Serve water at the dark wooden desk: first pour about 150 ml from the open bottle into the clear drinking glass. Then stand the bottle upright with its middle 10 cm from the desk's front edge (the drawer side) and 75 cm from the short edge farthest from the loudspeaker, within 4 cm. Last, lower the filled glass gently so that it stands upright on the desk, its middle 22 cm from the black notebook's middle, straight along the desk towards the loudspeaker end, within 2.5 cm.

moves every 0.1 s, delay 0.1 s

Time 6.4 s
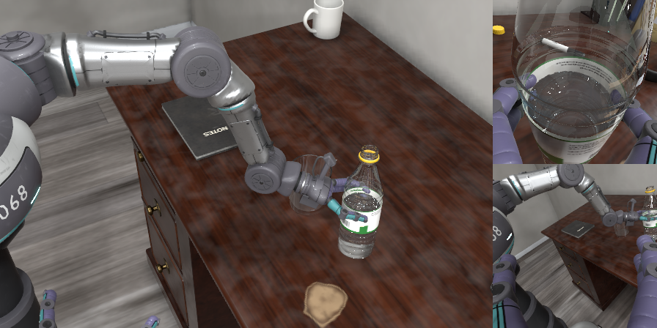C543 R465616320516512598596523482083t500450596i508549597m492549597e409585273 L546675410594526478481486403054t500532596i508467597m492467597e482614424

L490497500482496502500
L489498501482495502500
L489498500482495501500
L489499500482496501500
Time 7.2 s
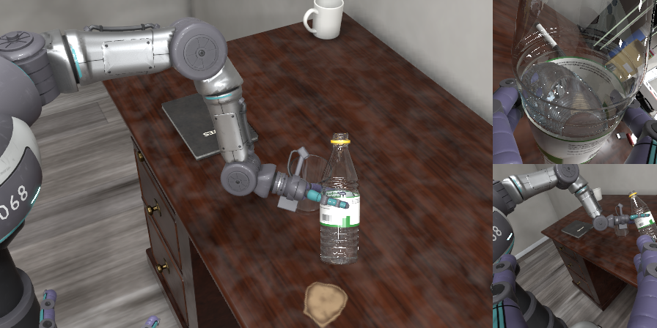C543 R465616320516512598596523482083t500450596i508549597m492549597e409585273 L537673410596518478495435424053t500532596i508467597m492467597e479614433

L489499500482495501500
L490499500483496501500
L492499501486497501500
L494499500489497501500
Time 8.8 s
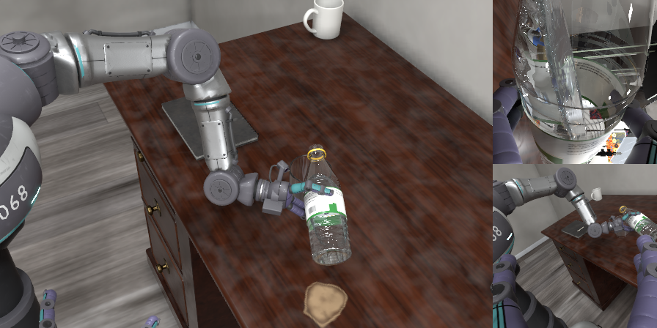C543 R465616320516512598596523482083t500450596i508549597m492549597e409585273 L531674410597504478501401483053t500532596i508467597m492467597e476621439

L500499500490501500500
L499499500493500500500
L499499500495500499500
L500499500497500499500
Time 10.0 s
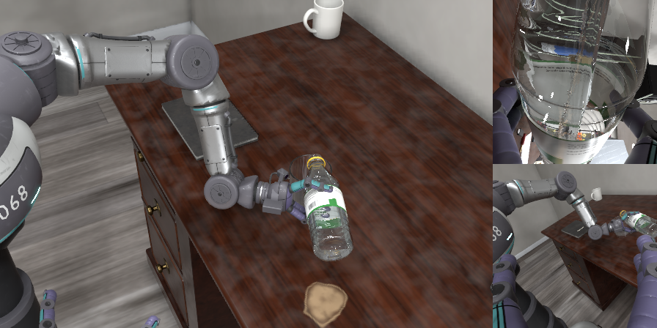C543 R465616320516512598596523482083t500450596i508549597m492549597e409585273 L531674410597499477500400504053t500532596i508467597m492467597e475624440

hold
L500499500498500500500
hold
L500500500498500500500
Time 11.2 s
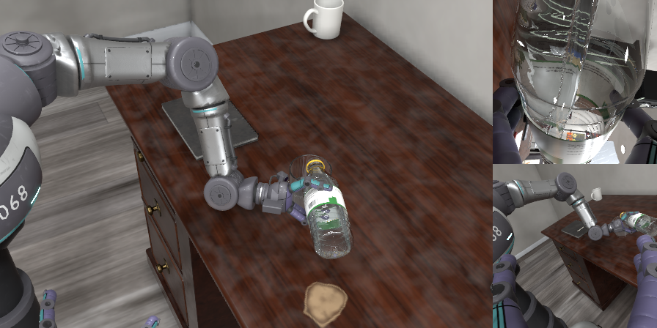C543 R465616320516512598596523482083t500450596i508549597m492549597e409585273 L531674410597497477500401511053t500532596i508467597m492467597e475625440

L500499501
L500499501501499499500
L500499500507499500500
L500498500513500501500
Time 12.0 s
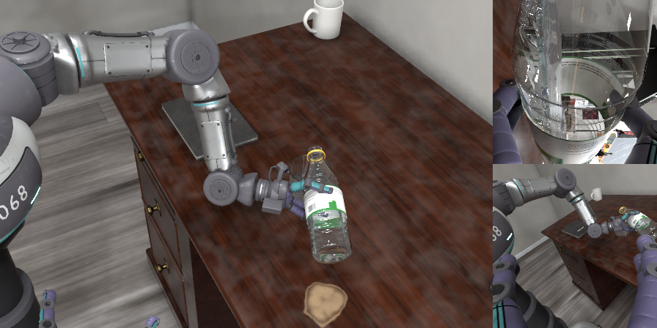C543 R465616320516512598596523482083t500450596i508549597m492549597e409585273 L531673410597504478500401483053t500532596i508467597m492467597e475622440

L498499499519501501500
L498498499518501500500
L497499498518501499500
L496499497518502499500
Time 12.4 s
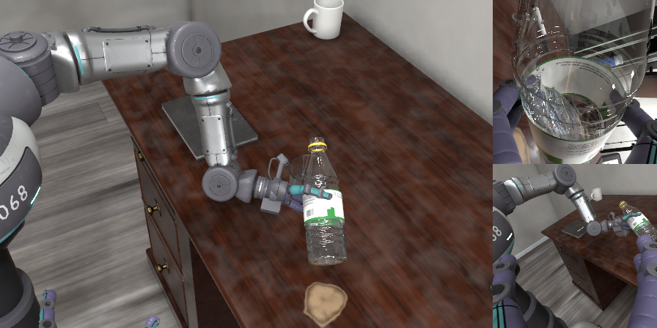C543 R465616320516512598596523482083t500450596i508549597m492549597e409585273 L530673410597511479500411455053t500532596i508467597m492467597e476618439

L495499497518503499500
L493500496517504499500
L491500494517505498500e504494492
L490500494517506497500
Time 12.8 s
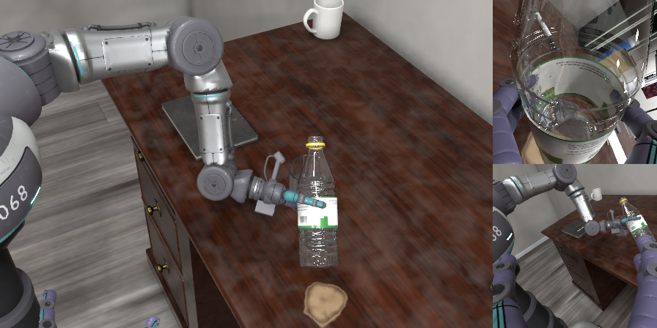C543 R465616320516512598596523482083t500450596i508549597m492549597e409585273 L528673408596515477496426432053t500532596i508467597m492467597e477616438

L489500494517506497500
L489500493517506497500
L489501493516507497500
L489500493516507497500
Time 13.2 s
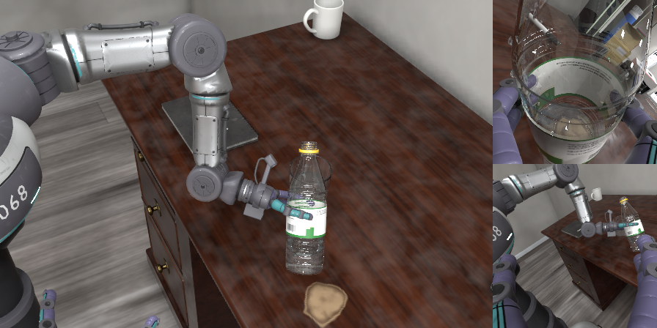C543 R465616320516512598596523482083t500450596i508549597m492549597e409585273 L523674405595518473486448416053t500532596i508467597m492467597e479613434

L489500493517506497500
L489500493517506497500
L489501493517507498500
L490501494517507498500
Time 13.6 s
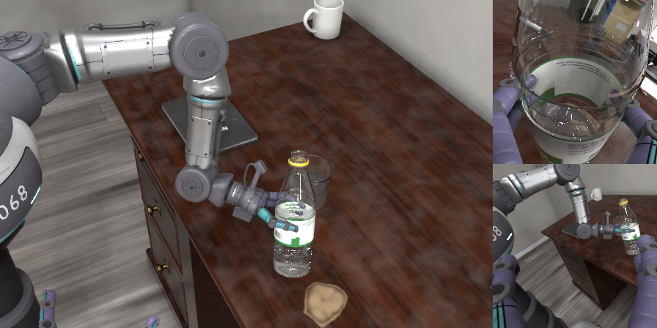C543 R465616320516512598596523482083t500450596i508549597m492549597e409585273 L518674402592522468475472407053t500532596i508467597m492467597e480611431

L490502494516506497500
L490504494515505497500
L492510495511504498500
L495516497507503499500
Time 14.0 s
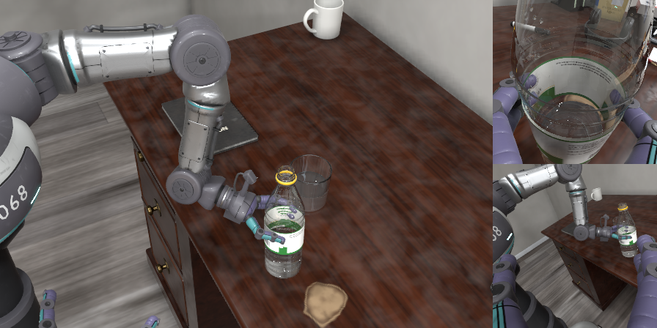C543 R465616320516512598596523482083t500450596i508549597m492549597e409585273 L514676399590526466466496406053t500532596i508467597m492467597e481610426

L498515499
L499510500
L500505500
hold
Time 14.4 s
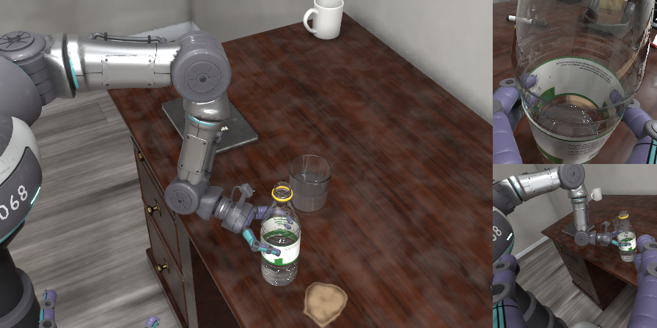C543 R465616320516512598596523482083t500450596i508549597m492549597e409585273 L513682399590527466464500407053t500532596i508467597m492467597e482616423

hold
hold
hold
Lt500472493i500526495m500526495
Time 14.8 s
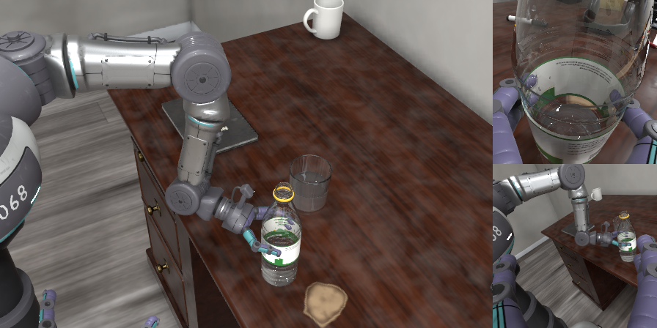C543 R465616320516512598596523482083t500450596i508549597m492549597e409585273 L513682398590527465464500407053t500532596i508467597m492467597e482616423

Lt500475495i500521498m500521498
Lt500495502i500501502m500501502
Lt500523497i500475495m500475495
Lt500537486i500468489m500468489
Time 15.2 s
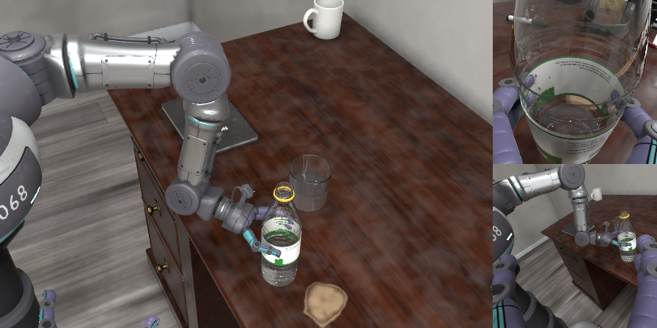C543 R465616320516512598596523482083t500450596i508549597m492549597e409585273 L513682398590527465464500407058t500533597i508464598m492464598e482616423

Lt500537481i500469485m500469485
Li500481488m500482488
Lt500509492i500490492m500490491
Li500495495m500495495
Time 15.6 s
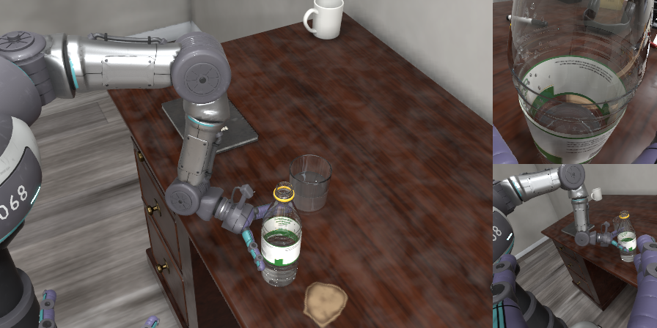C543 R465616320516512598596523482083t500450596i508549597m492549597e409585273 L513682398590527465464500407083t500571580i508430583m492431584e482616423

L499500500t500501500i500498498m500500499
L492497503t500496503i500503502m500505504
L483494507t500493506i500507506m500508506
L473492512t500492507i500510507m500508505
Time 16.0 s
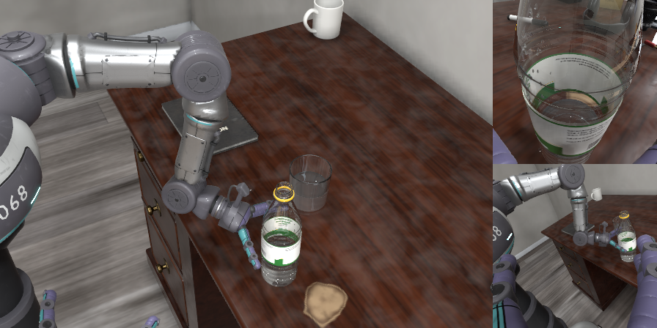C543 R465616320516512598596523482083t500450596i508549597m492549597e409585273 L511681399590527465464500407083t500570582i508430583m492433585e482616424

L465490517501499500500t500490508i500510507m500505504e498498510
L466489524501496502500t500496503i500505503m500505503e497497512
L471491533501494504500t500498502i500505504m500504504
L480493541501491506500t500497502m500504502
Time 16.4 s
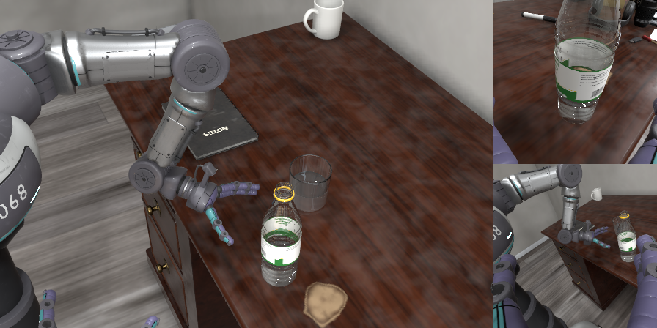C543 R465616320516512598596523482083t500450596i508549597m492549597e410584273 L496677409591530469468500405083t500561589i508440590m492440590e481614428

L491493545501488507500t500495503i500504502m500504502
L506493544501486508500t500499501i500501501m500501501
L520494540501485509500t500499501m500499500
L529494534502486509500
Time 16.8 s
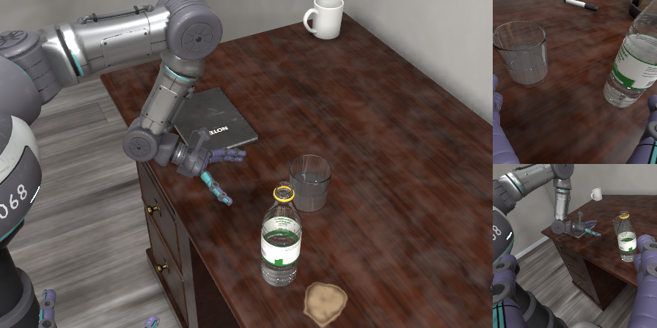C543 R465616320516512598596523482083t500450596i508549597m492549597e410584273 L495674428591540487486499401083t500559591i508443592m492443592e477607439

L533495528502487508500e498475494
L529496520501490505500e500483492
L521496512501494503500
L512498506500497502500
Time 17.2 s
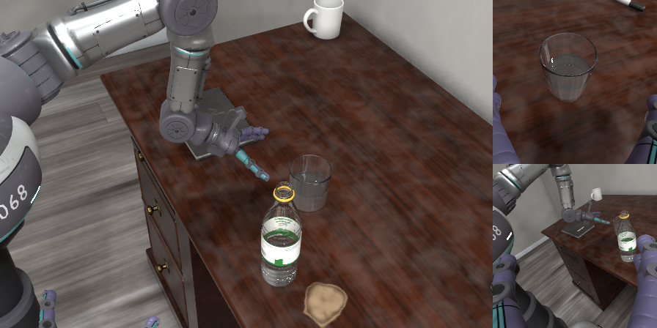C543 R465616320516512598596523482083t500450596i508549597m492549597e410584273 L508673439587550503503500400083t500558591i508442592m492442592e476596438

L504499502
hold
hold
hold
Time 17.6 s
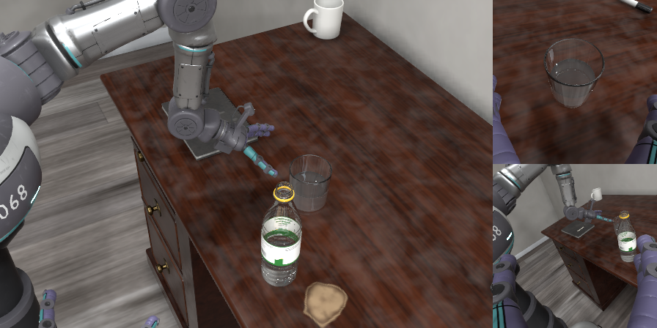C543 R465616320516512598596523482083t500450596i508549597m492549597e409584273 L510672440586551504505500400083t500558591i508442592m492442592e475595437

hold
hold
L499501499
hold
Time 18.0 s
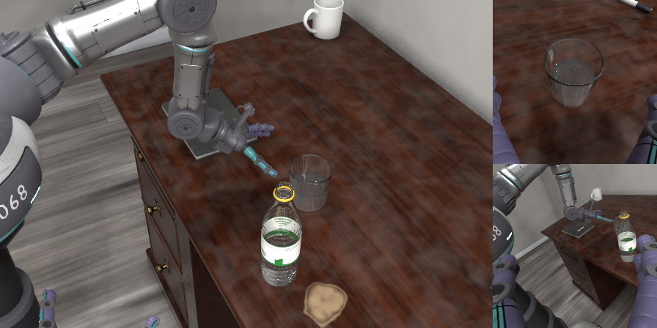C543 R465616320516512598596523482083t500450596i508549597m492549597e409584273 L510672440586551504505500400083t500558591i508442592m492442592e475595437

L500500500
hold
hold
L505508501t500496502i500504502m500504502
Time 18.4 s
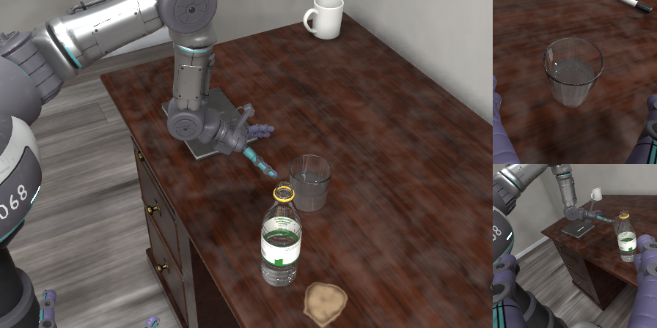C543 R465616320516512598596523482083t500450596i508549597m492549597e409584273 L510672440586551504505500400083t500558591i508442592m492442592e475595437

L511516501t500494503i500507503m500506503
L516522501t500498501i500503502m500503502
L518524501501499501500t500498501i500503501m500503501
L517521501t500501500i500499500m500499500
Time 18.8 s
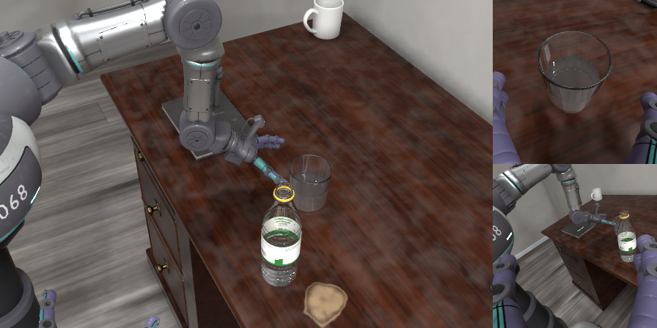C543 R465616320516512598596523482083t500450596i508549597m492549597e409584273 L515680441586551505505500400083t500554593i508447594m492446594e477601437

L516516500500500500500m500499500
L516513500m500499500
L516512501
L516510501
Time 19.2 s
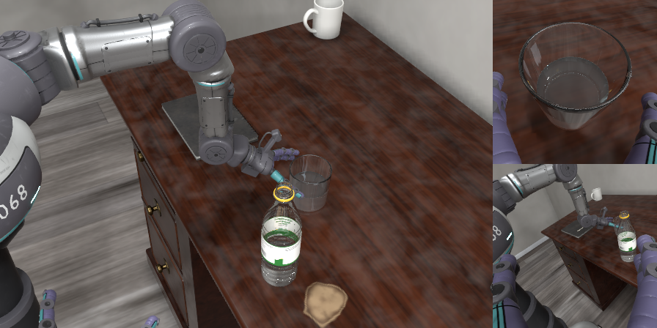C543 R465616320516512598596523482083t500450596i508549597m492549597e409584273 L523688441586551505506501400083t500555593i508446594m492446594e479610435

L514507501
L508503500
L502501500
hold
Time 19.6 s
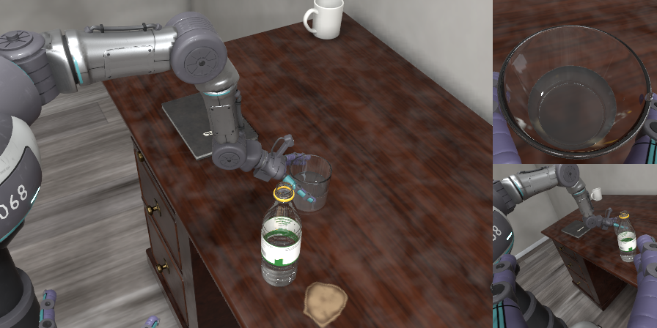C543 R465616320516512598596523482083t500450596i508549597m492549597e409584273 L528690441586551505506501400083t500555593i508446594m492446594e479614433

hold
Lt500495502i500505502m500505502
Lt500492502i500508502m500508502
Lt500494502i500507502
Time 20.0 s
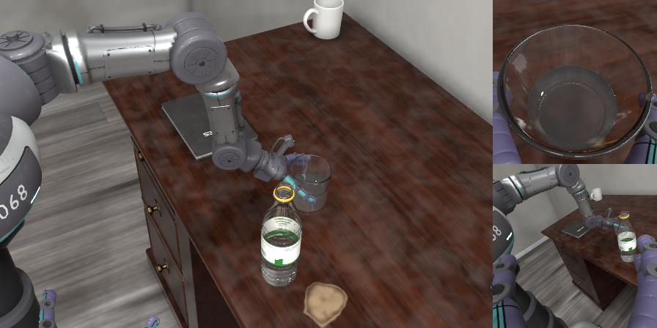C543 R465616320516512598596523482083t500450596i508549597m492549597e409584273 L528690441586551505506501400083t500553594i508448595m492448595e479614433

hold
Li500504500m500504500
Li500505500m500506500
Lt500496500i500505500
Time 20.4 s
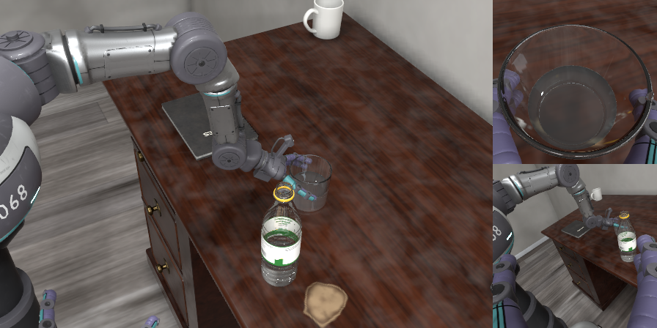C543 R465616320516512598596523482083t500450596i508549597m492549597e409584273 L528690441586551505506501400081t500548596i508455597m492456597e479614433

Lt500495500i500501500m500505500
Lt500495500m500501500
Lt500496500
hold
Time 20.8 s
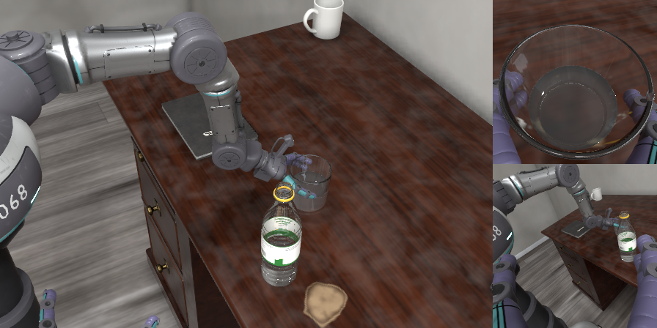C543 R465616320516512598596523482083t500450596i508549597m492549597e409584273 L528690441586551505506501400074t500543596i508456596m492458596e479614433

Lt500489502i500511502m500512502
Lt500476501i500522502m500523501
Lt500466497i500530500m500530498
L500498500
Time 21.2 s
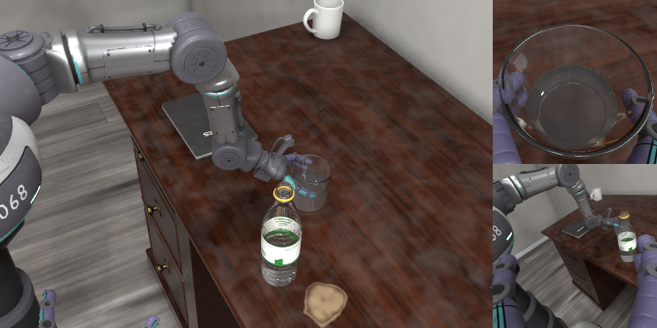C543 R465616320516512598596523482083t500450596i508549597m492549597e409584273 L528690441586551505506501400070t500541596i508458597m492460597e479614433

L499490500t500466496m500529498
L497482501500499500500i500528499
L490482504500495500500
L481485509500491500500e499484501
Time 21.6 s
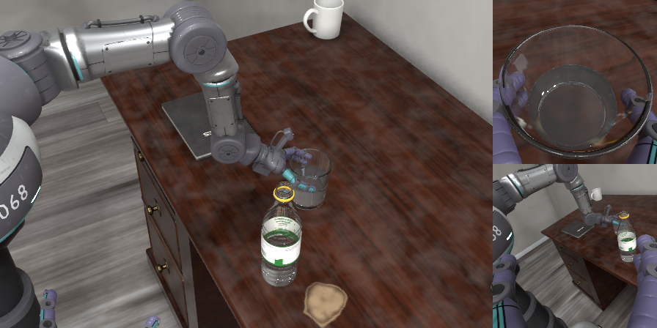C543 R465616320516512598596523482083t500450596i508549597m492549597e409584273 L527686442586551507507501400070t500540597i508459597m492460597e479610434

L473491512500488499500e498488503
L468496514500486499500
L466498516500484500500
L466499516500484500500
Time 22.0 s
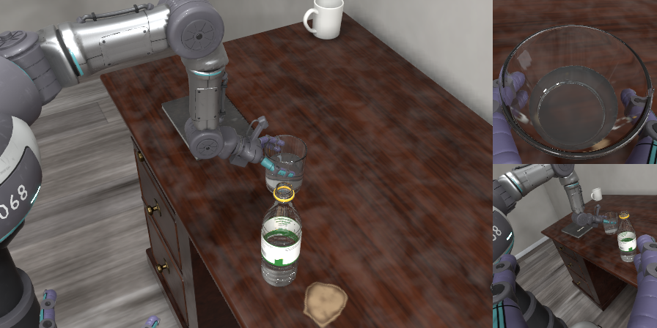C543 R465616320516512598596523482083t500450596i508549597m492549597e409584273 L514683448583551523527500404070t500540596i508459597m492460597e478605436

L469500514500486500500
L475502511500489500500
L484507507500493500500
L492510504500496500500
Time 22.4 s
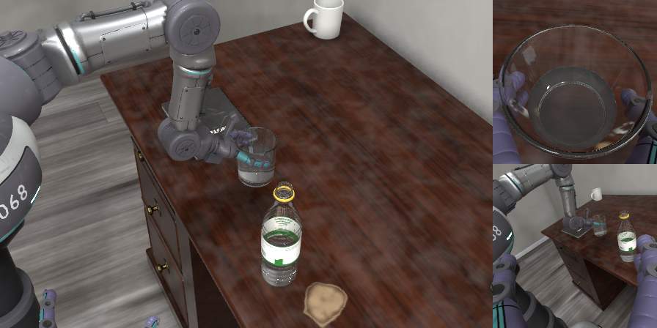C543 R465616320516512598596523482083t500450596i508549597m492549597e409584273 L502684453577551539545500411070t500540596i508459597m492460597e476606440

L497506502
L499501500
hold
hold
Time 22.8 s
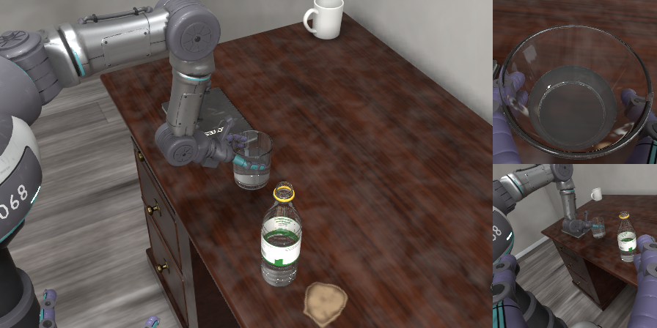C543 R465616320516512598596523482083t500450596i508549597m492549597e409584273 L501686454576551541547500412070t500540596i508459597m492460597e476609441

L500504499
L500507499499501499500
L500507500
L500505500
